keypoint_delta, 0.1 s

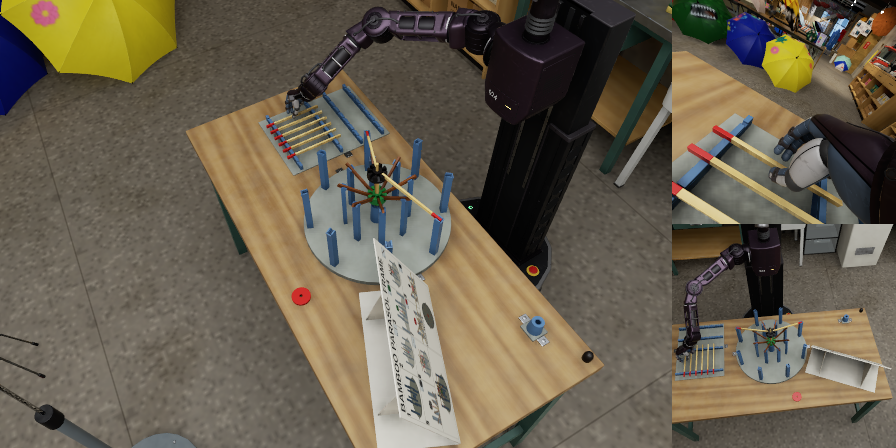R -226 1281 1411, -24 96 -13, -48 0 88, 16, tips 12 25 104, 20 53 106, 5 53 105, -8 33 55, -18 33 50. Base. Camera 1310, -5 81 59, 100 6 0

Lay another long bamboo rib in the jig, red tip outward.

R500510500499499502500499502t500500500i500500500m500500500r500500499l500500500 B500500500
